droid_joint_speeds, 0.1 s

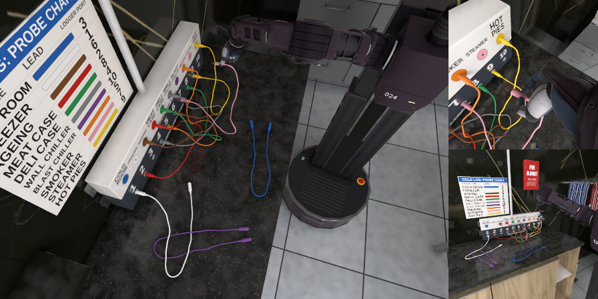R joints 123 22 96 107 -109 -42 47, 200 -608 180, 49 -25 -84, -86 -28 -42, 1, tips 15 28 90, 15 47 91, 5 38 53, -8 36 47, -18 35 43. Torso joints 737. Base. Camera 876 -231 903, -43 -25 -87, -45 89 -3

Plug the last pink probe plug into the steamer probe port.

[-0.16, 0.47, -0.10, -0.66, -0.18, -0.26, 0.66, 1.00, 0.001, 0.012, -0.009, 0.010, -0.020, -0.019, 0.000, 0.000, 0.000, 0.000, 0.000, 0.000, 0.000, 0.000, 0.000, 0.000, 0.000, 0.000, 0.00]
